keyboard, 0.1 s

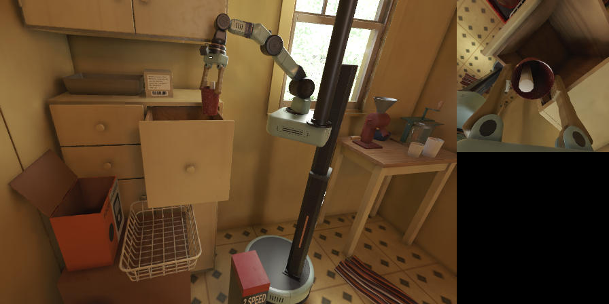R -60 126 852, -14 98 -16, -73 0 68, 67. Camera 1326, 3 41 91, 100 -6 0

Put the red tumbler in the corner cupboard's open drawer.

> a1 w1 x3
